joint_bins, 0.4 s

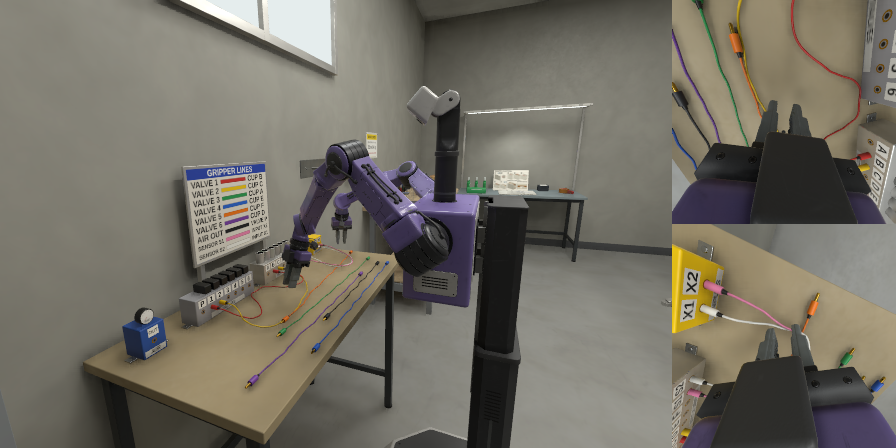R joints 131 45 21 79 -48 -69 90, 585 -467 79, 13 -20 -97, -83 -56 0, 22. L joints 141 -9 25 96 -24 -52 136, 532 91 81, 21 20 -96, 93 -35 13, 20. Torso joints 727. Base. Camera -59 986 521, 41 -89 -22, -91 -41 -2

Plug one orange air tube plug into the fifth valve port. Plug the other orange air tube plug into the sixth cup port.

133 126 113 127 135 121 177 61 133 139 110 140 152 113 147 55 128 128 128 128
